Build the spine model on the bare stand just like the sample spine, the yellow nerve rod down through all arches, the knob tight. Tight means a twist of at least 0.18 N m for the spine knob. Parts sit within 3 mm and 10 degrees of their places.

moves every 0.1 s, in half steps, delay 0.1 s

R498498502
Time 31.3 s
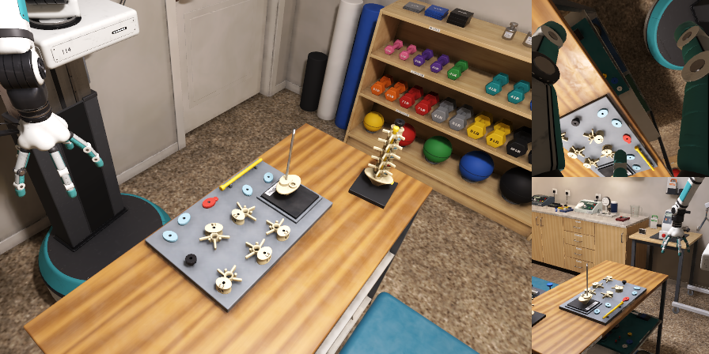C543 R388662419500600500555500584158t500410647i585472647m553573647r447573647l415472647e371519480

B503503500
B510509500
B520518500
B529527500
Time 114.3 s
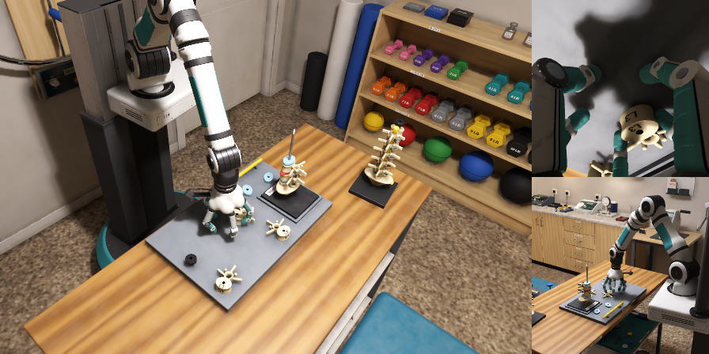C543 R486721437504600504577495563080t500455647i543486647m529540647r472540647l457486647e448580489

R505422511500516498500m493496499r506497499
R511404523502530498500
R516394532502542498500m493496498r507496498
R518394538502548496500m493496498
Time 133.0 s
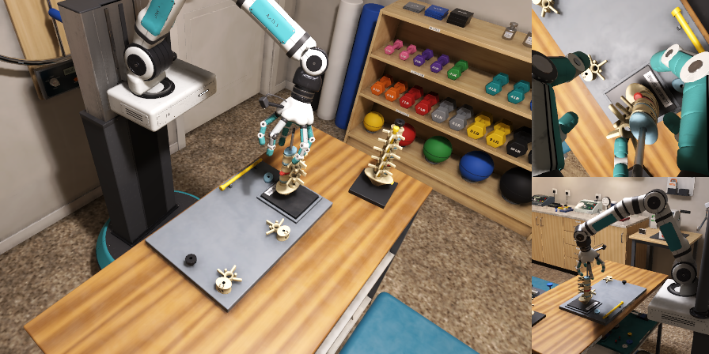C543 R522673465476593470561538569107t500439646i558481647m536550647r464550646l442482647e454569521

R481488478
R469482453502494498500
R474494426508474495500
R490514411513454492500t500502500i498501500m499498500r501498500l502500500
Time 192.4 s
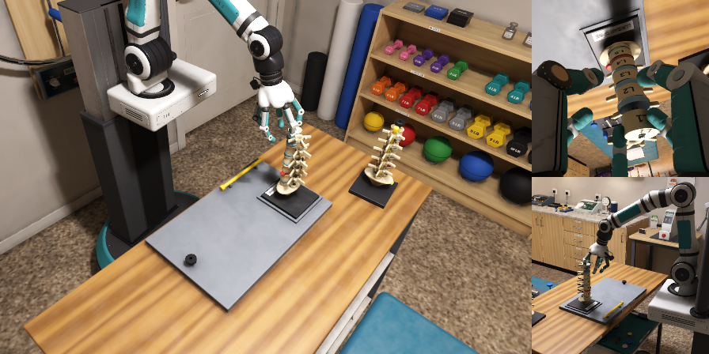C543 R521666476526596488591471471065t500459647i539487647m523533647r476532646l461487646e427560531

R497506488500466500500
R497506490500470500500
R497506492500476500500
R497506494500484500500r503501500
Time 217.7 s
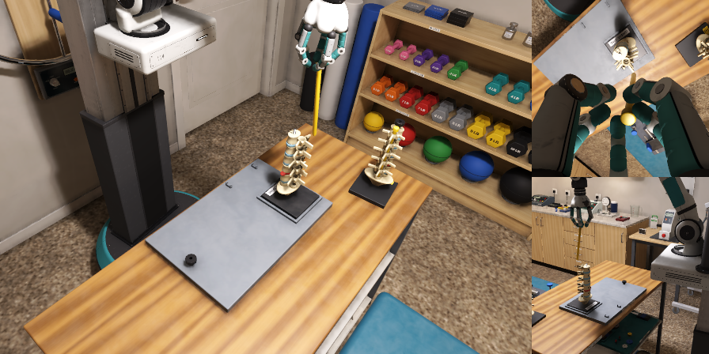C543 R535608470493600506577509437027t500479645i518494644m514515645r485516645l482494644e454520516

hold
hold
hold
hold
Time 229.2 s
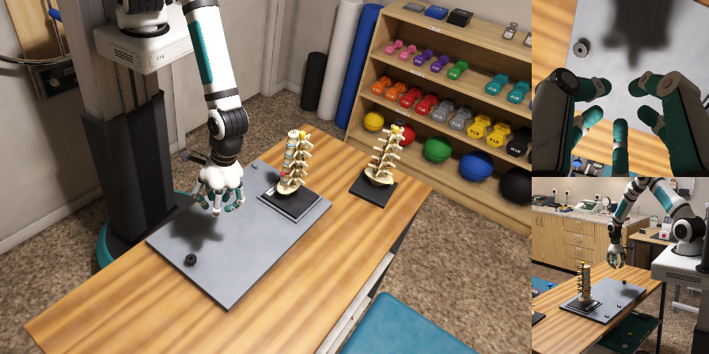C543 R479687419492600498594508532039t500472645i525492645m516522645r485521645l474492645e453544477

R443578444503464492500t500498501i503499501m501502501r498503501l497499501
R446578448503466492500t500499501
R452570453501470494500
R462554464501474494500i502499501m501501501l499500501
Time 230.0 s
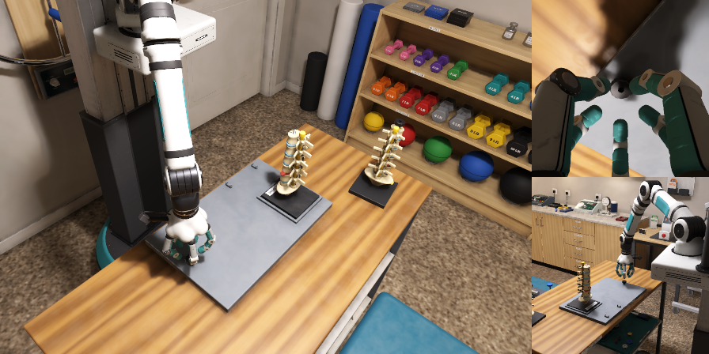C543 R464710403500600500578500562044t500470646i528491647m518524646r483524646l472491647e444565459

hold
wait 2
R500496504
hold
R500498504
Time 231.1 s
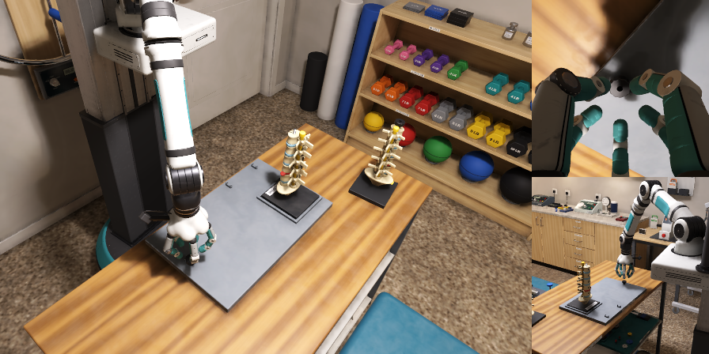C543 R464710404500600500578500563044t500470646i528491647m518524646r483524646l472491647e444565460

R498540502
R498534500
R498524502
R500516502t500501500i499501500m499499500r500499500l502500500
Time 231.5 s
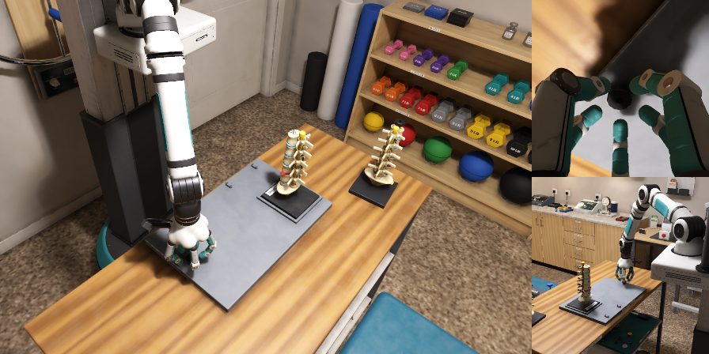C543 R464718403500600500578500563044t500470646i528491647m518524646r483524646l472491647e445571458

R500506502t500505500i495502500m497496500r502496500l505502500
Rt500508500i492503500m495493500r505494500l508503500
Rt500510500i490503500m494491500r506492500
Rt500505500i495501500m497496500r503496500l505502500
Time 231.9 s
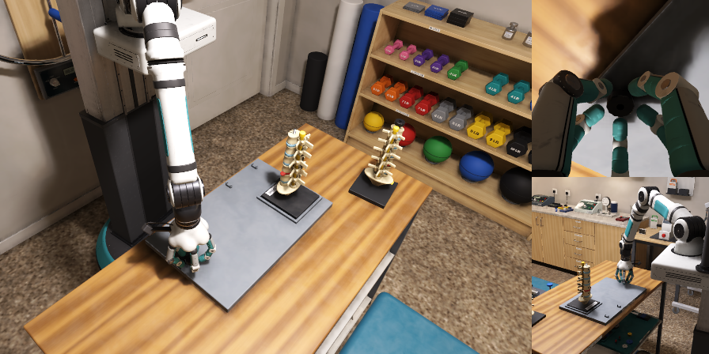C543 R464720403500600500578500563036t500474647i525492647m515521647r484521646l475492647e445573457

Rt500505500i495501500m497496500r503496500l505501500
Rt500502499i496501498m497497498r502497498l505501498
Rt500506496i490503494m494492494r506492495l510503494
Rt500510494i485505491m491487491r509488492l515505491
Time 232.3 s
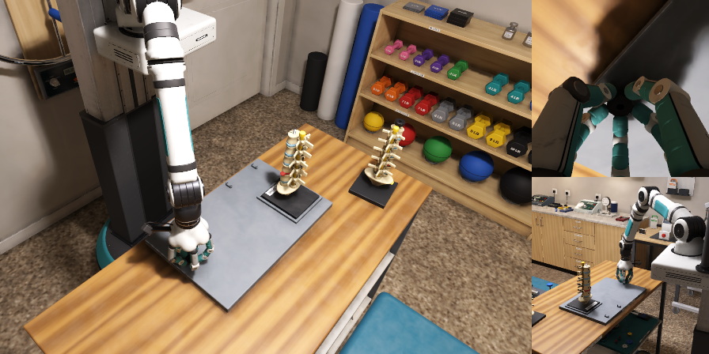C543 R464720403500600500578500563027t500479647i520493647m512517647r488517647l479494648e445573457

Rt500507496i490504494m494491494r506492495l510503494
R498496502i491504495m495492495
R498488502
R500474502
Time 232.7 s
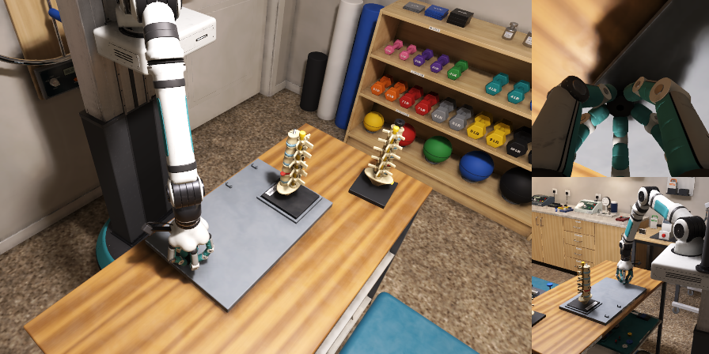C543 R464720404500600500578500563025t500480646i519494646m512516646r488516646l480494646e445573457

R507446509500496500500
R519424522500486500500
R537422542500472500500
R553430560500460500500
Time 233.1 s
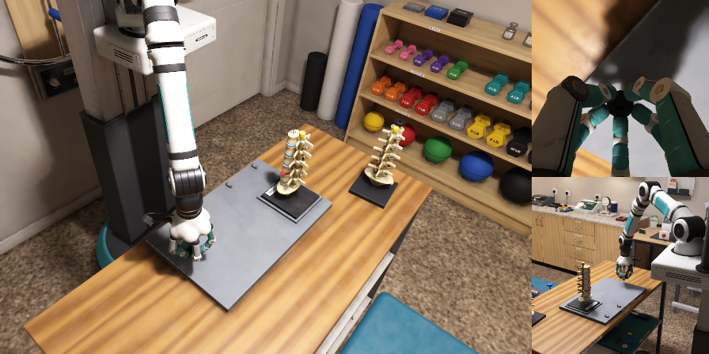C543 R466710405500600500575500566025t500480646i519494646m512517646r488516646l480494646e445564460

R562434570500454500500t500507497i489504495m494490495r506491495l511503495
R564436569500452500500t500508496i488505494m493489494r507490494l513504494
R562436570502452500500t500509495i486505492m492488493r508488492l514504492
R562436570502452500500
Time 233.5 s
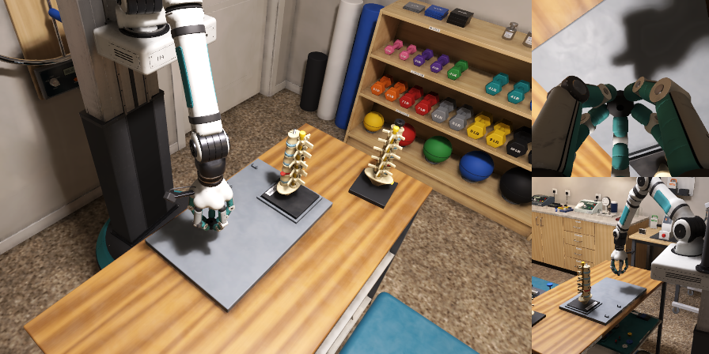C543 R478696419500600499550501586025t500480646i519494646m512516646r488516646l480494646e451550471

R562434570502454500500r508489493
R562436570500454500500r507489493l514504493
R562436570500452500500
R562436568502452500500
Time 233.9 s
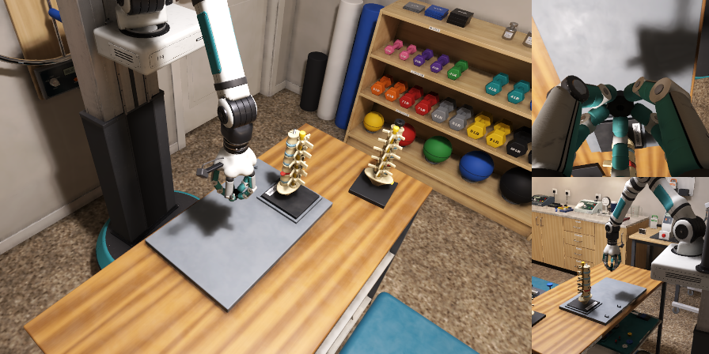C543 R492683433500600499518501598024t500480646i519494646m512516646r489516646l481494646e456539484

R562436568502454500500
R560436568502454500500
R560436568502452500500
R562436568502452500500
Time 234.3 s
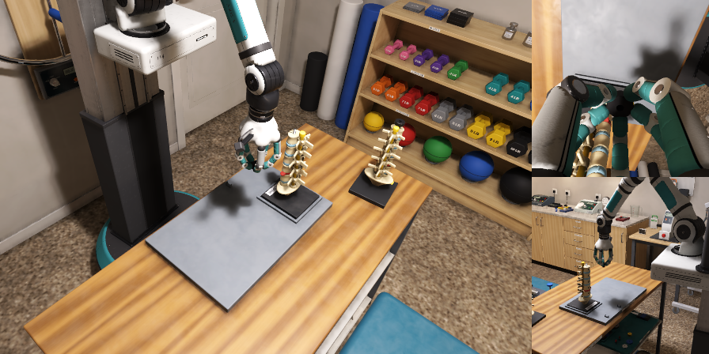C543 R506669448500600499483501598024t500480646i519494646m511516646r488516646l480494646e458531496

R562436568500454500500
R562436568500454500500
R560436568502454500500
R557440562502456500500
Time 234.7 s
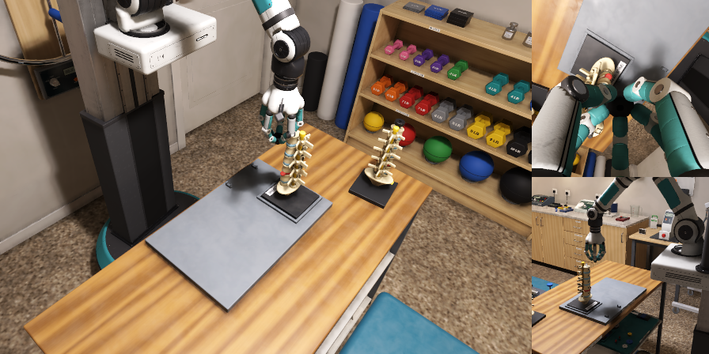C543 R519656462500600499450501586024t500480646i519494646m511516646r488516646l480494646e458525507

R544452549502464500500i487506493m494488493r508489493
R530466533502476498500
R514482517502488498500
hold
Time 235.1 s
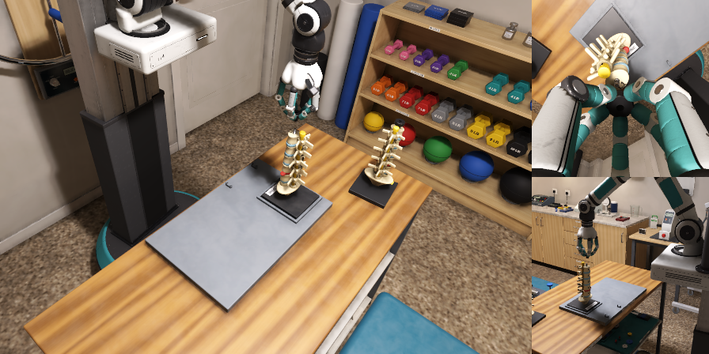C543 R530646473500600500429500570024t500480646i519494646m512516646r488516646l480494646e458523514

hold
R496498498500500500500
hold
R496502500
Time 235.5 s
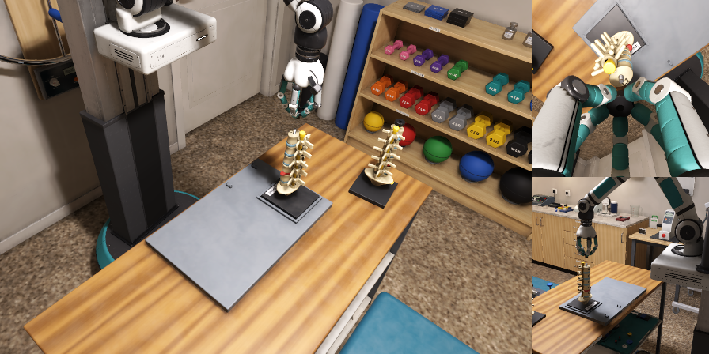C543 R530645474500600500427500569024t500480646i519494646m512516646r488516646l481494646e458523514

R496518498
R496534496
R497540494
R498534496
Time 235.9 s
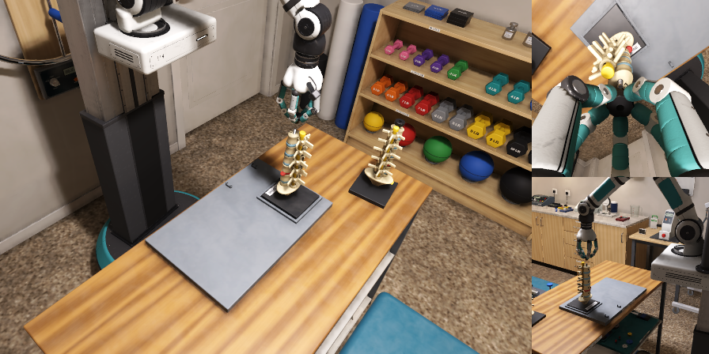C543 R530650473500600500427500569024t500480646i519494646m512516646r488516646l481494646e460524513

R496524498
R496514500
R496508500
hold
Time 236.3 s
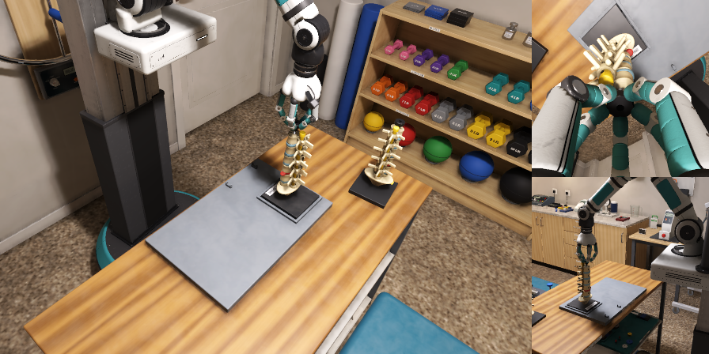C543 R530655473500600500427500569024t500480646i519494646m512516646r488516646l481494646e462526511

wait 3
R496498498
R494498497
hold
hold
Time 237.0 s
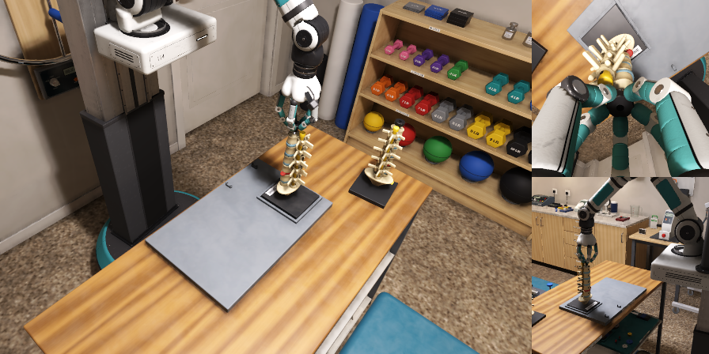C543 R530656473500600500427500569024t500480646i519494646m512516646r488516646l480494646e463526511

hold
R496502498
R496504498
R496508498
R496508498500508500500
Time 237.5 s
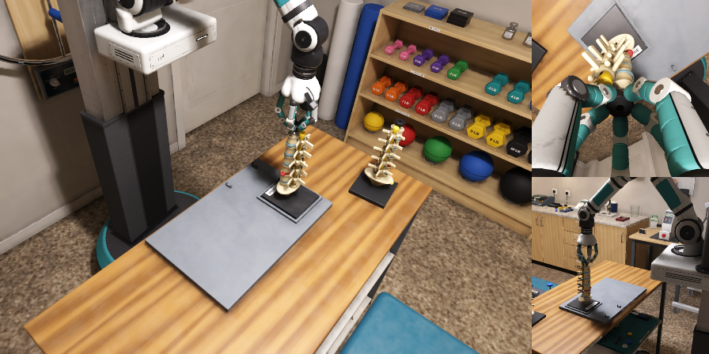C543 R530656473500600500427500569024t500480646i519494646m512516646r488516646l480494646e463527511

R496504498500544500500
R496500498500584500500
R496500498500604500500
R498500498500608500500
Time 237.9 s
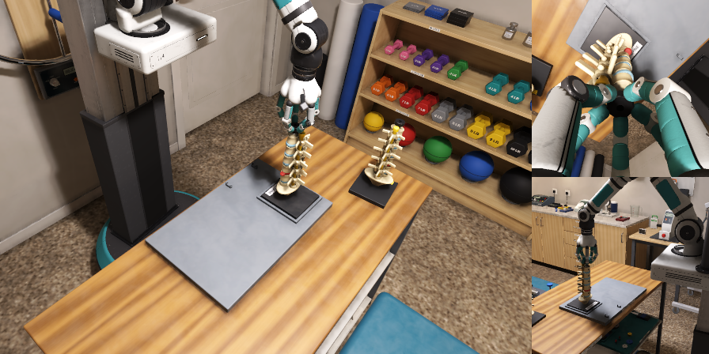C543 R530657473500600500452500588024t500480645i519494646m512516646r489516646l480494646e463527511

R498500498500610500500
R496500498500610500500
R496500498500610500500
R496500498500608500500
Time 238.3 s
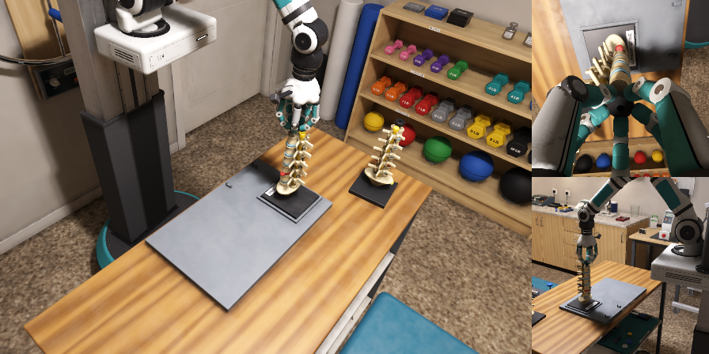C543 R530657473500600500529500596024t500480645i519494646m512516646r489517646l481494646e463527511

R496500498500608500500
R496500498500610500500i487507492m492488493r506488493
R496500498500610500500
R496500498500608500500
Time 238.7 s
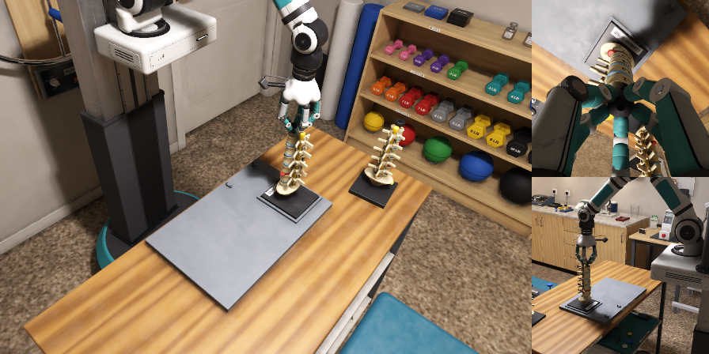C543 R530657473500600500588500547024t500480645i519494646m512516646r489517646l481494646e463527511

R496500498500608500500
R498500498500610500500
R498500498500610500500
R496500498500610500500
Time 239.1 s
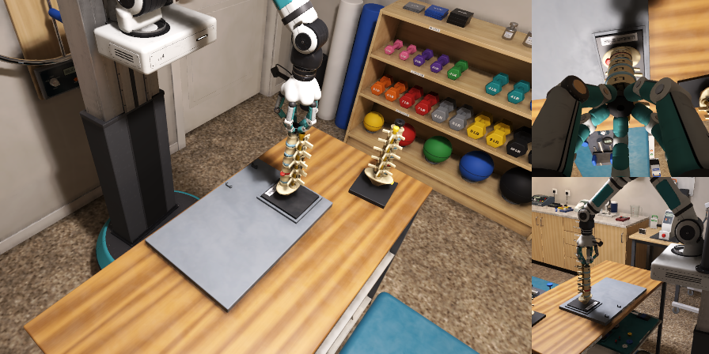C543 R530657473500600500595500470024t500480645i519494646m512516646r489516645l481494646e463527511

R496500498500608500500
R496500498500608500500
R498500498500610498500
R498500498500610498500
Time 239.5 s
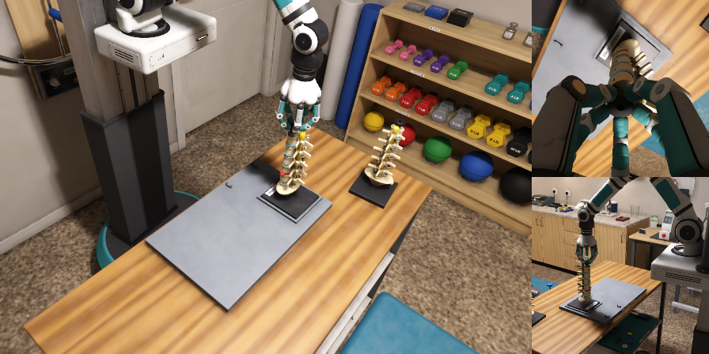C543 R530657473500600500546500411024t500480645i519494646m512516646r489516645l481494646e464527511

R496500498500610500500
R498500498500608500500
R498500500500608500500
R496500500500608500500
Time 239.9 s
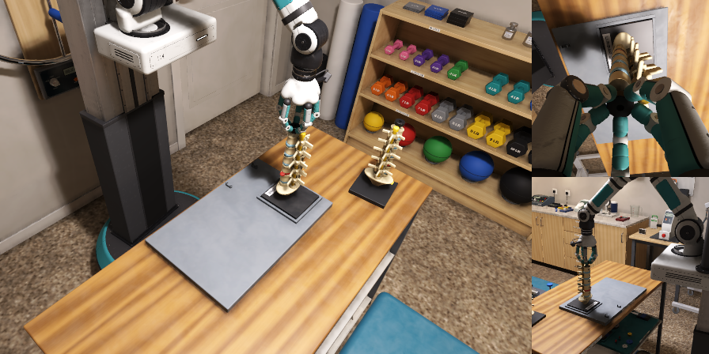C543 R530657473500600500468500405024t500480645i519494646m512516646r488516645l481494646e464527511

R496500498500610500500
R498500498500610500500
R498500498500608500500
R496500498500608498500
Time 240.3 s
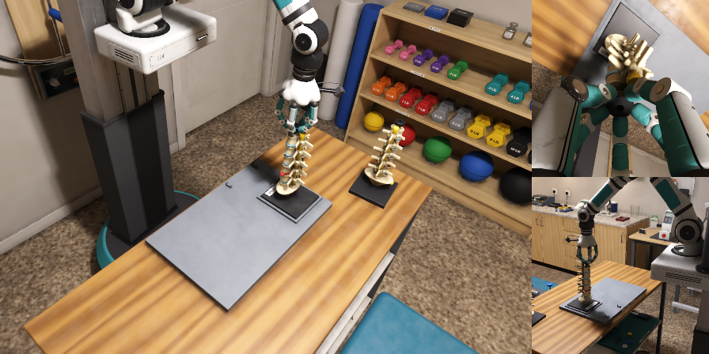C543 R530657473500600500410500456024t500480645i519494646m512516646r488516645l481494646e464527511

R498500498498608498500
R498500498500582500500
R498500498500538500500
hold
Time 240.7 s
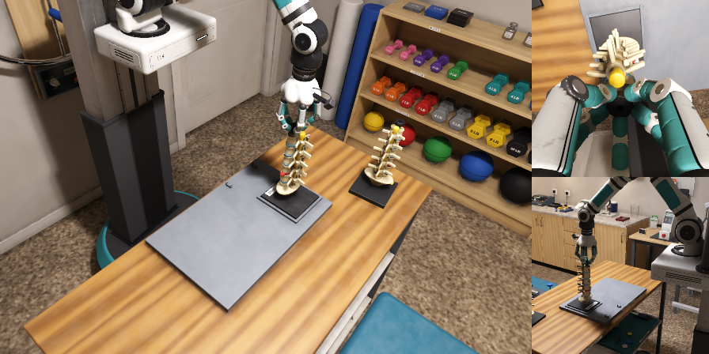C543 R530657473500600500404500527024t500480645i519494646m512516646r488516645l481494646e463527511

hold
R496496500500496500500t500506498i491504496m495491496r505492496l510503495
R496492500500492500500t500502499i497501499m499497499r502498499l503501499
R498490498500490500500t500500499i500500499m500501500r500501500l499500500
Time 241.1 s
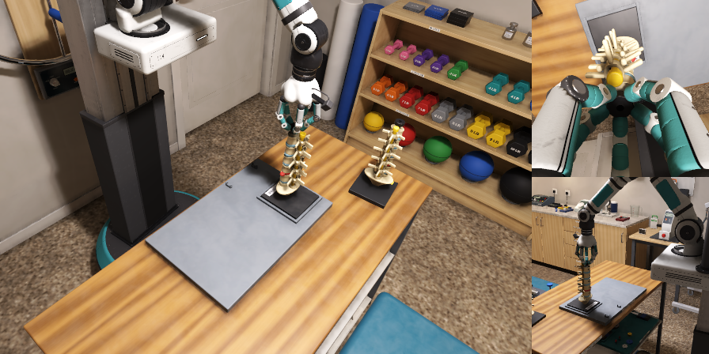C543 R530657473500600500405500530024t500480646i519494646m512516646r488516646l480494646e463527511

R498490498500482500500t500500499i500500499r500501500
R498492500500448500500t500499499i501500499m501500499r500501499l500500499
R496494500500414500500t500499500m501500499r500500499l500500499
R496498500500396500500t500498500i502499500m501501499r499501499l499500499
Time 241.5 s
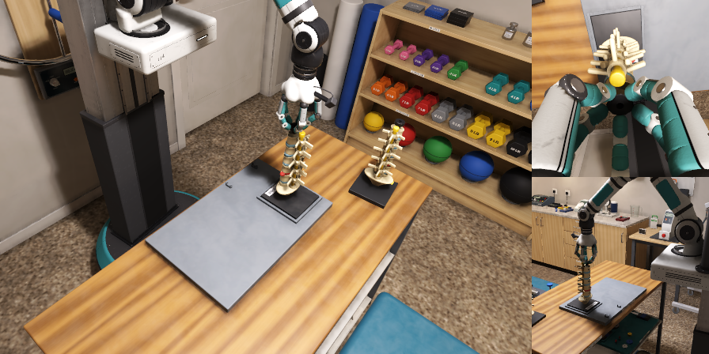C543 R530656473500600500401500511028t500478645i520494645m512518646r487518646l479493646e463527511

R498500498500394500500t500499500m501501500r499501500l498500500
R498500498500394500500m501502500l498499500
R498498498502394500500t500499501i502499501m501502501r499502501l498499501
R496498500502392500500t500498501m501502501
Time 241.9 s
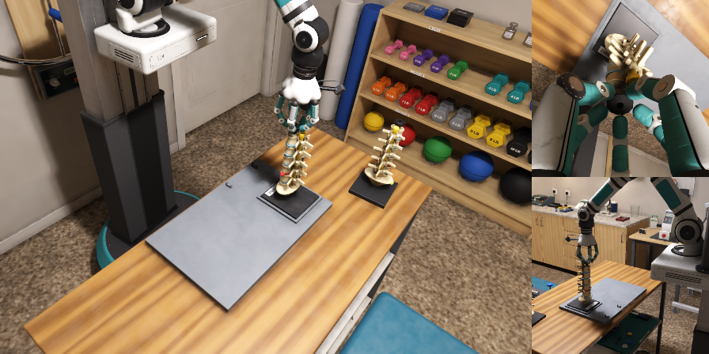C543 R530656473500600500421499439030t500477645i522493645m513519646r486518645l478493646e463527511

R496498500500392498500m501501501
R496498500500394498500
R496498498500394500500
R498500498500394502500i501500500
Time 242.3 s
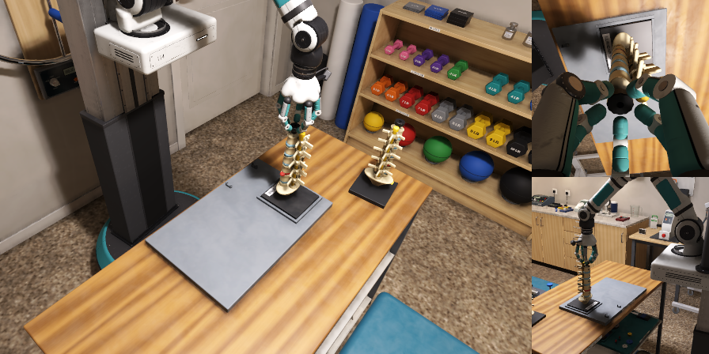C543 R530656473500600500488500401034t500475646i523492646m514520647r486520646l476492647e463526511

R498500500500394500500
R498498500500394500500
R496496498500394500500
R496498498500392500500
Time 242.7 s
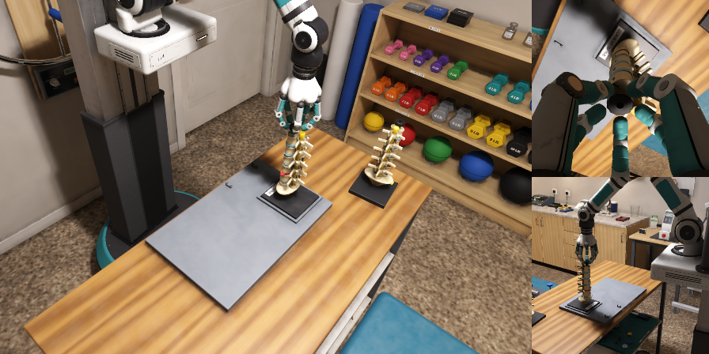C543 R530656473500600500561500421034t500475646i524492646m515520647r486520646l476492647e463527511

R496498500500392500500
R498498500500394500500
R498498500500394500500
R498500498500394500500
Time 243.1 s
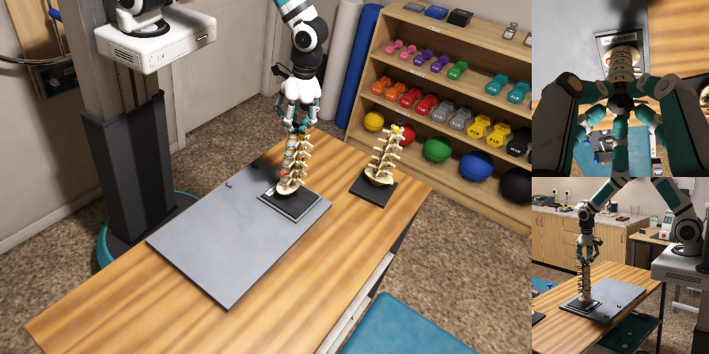C543 R530656473500600500599500488034t500475646i524492646m515520647r486520646l476492647e463526511

R496500498500394500500
R496498500500394500500
R496498500500394500500
R498498500500392500500
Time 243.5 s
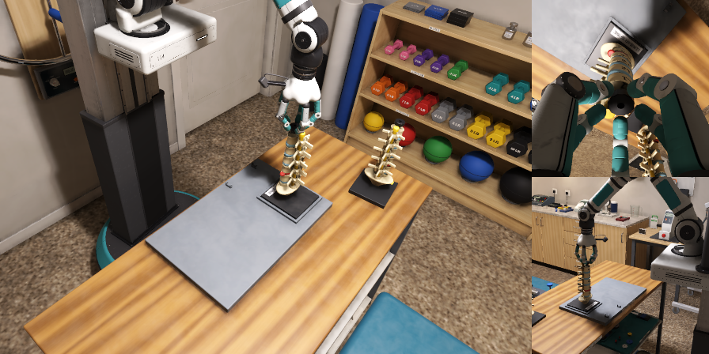C543 R530656473500600500579500561034t500475646i524492646m515520647r486520646l476492647e463527511

R498498498500392500500
R498498498500394500500
R496498500500394500500
R496498500500394500500
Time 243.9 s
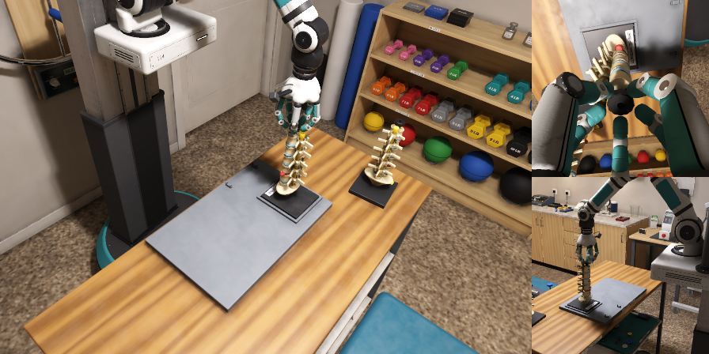C543 R530656473500600500512500599034t500475646i524492646m515520647r486520646l476492647e463527511

R496498500500394500500
R498498498500394500500
R498498498500422498500t500503500i497501500m498497500r501498500l504501500
Rt500504500i496501500m497496500r502497500l505501500
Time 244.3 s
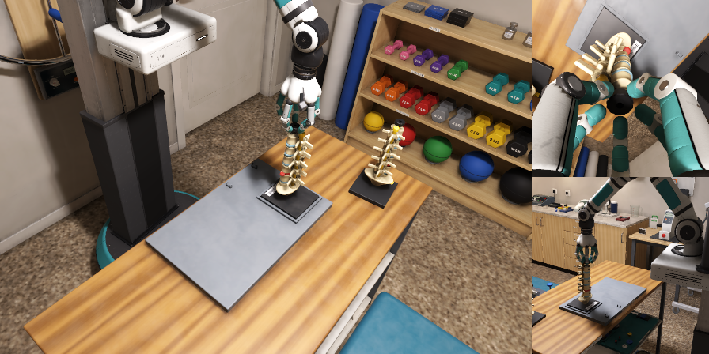C543 R530656473499600500439500579034t500475646i524492646m515520647r486520646l476492647e463527511

R496498500500500500500t500504500i496501500m497496500l505502500
R496498500500512500500t500504500i496501500m498497500r502497500
R496498500500538500500t500502499i497501498m497496497r502497498l505502497
R496498498500576500500t500505497i493503496m494492495r504494496l509503495
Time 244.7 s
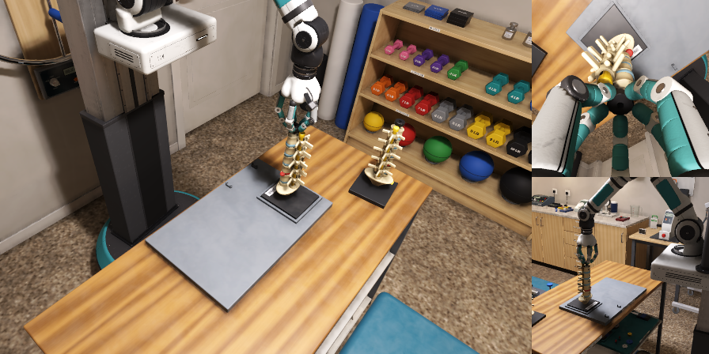C543 R530656473500600500430500572027t500479647i521493647m513517647r487518646l479493647e463527511

R496500498500598500500t500506496i491504495m493491494r505492495l511503494
R498498498500606500500t500507496i491504495r505492495l512503494
R496498500500608500500t500507496i489504494m492490493r506491494l514503492
R496498500500608500500t500507496i489505494m491489492r506490494l515503492
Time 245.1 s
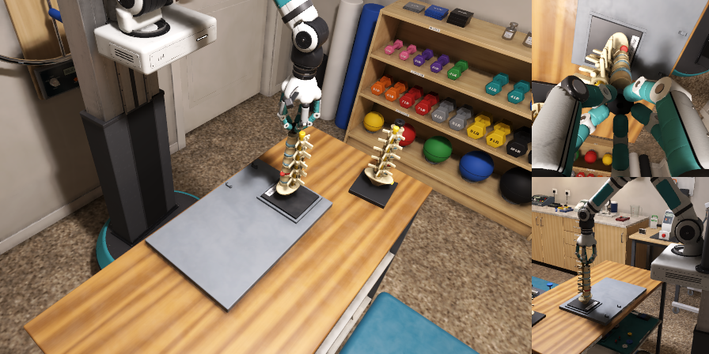C543 R530656473500600500487500599024t500480645i519493645m512516646r488516645l480494646e463527511

R498498498500606500500
R498500498500606500500t500502499i496503498m495494497r502496499l509502496
R496504498500606500500i498502498m498497498r501498499l504502498
R496504498500606500500i497502498m497496498r502497499l505503498
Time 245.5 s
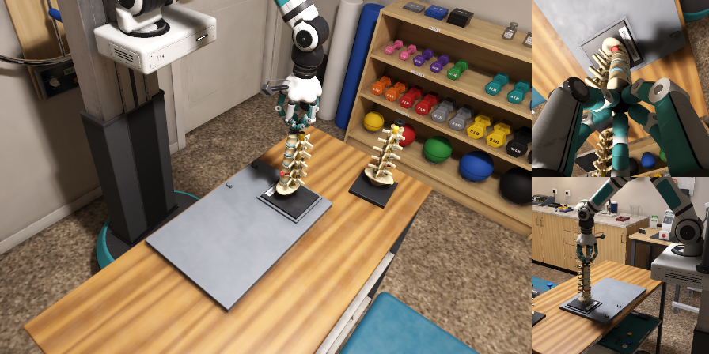C543 R530656473500600500561500579017t500485643i516494644m510513644r490514644l484494644e463527511

R496504498500608500500t500501500i495503497m496495497r502496498l506503497
R496504498500608500500i494503497r503495497l507503496
R496504500500606500500t500502499i493504496m494494496r503494496l508503495
R496504500500606500500t500502499i492504496m493493495r504493496l509504495
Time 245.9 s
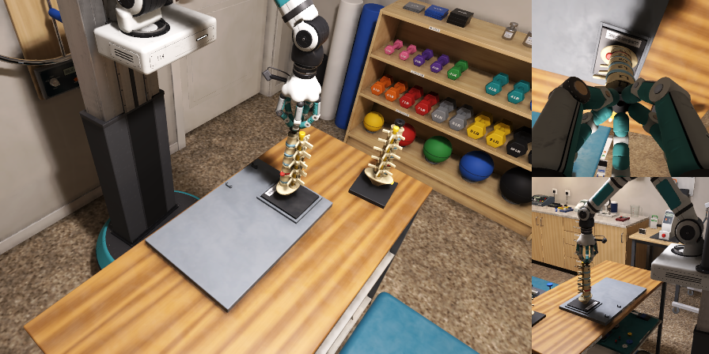C543 R530656473500600500599500512017t500485643i517493644m511513644r491514644l484494645e463527511

R496504500500606500500t500503498i491504495r504492495l510504494
R496504500500608500500
R496504500500608500500
R496504500500606500500t500503499m493492495
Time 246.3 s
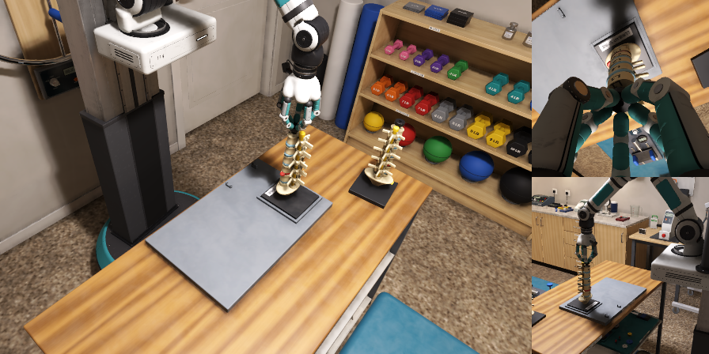C543 R530656473500600500579500439017t500485643i516493644m511513644r491514644l484494645e463527511

R496504500500606500500
R496504500500606498500
R496504500500608498500
R496504500500608500500
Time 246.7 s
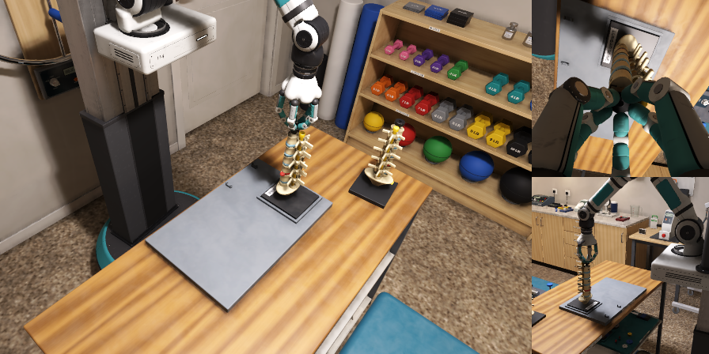C543 R530656473500600500513500401017t500485643i516493644m511513644r491514644l484494645e463526511

R498504500500606500500
R498504500500606500500
R498504500500606500500
R498504500500608500500
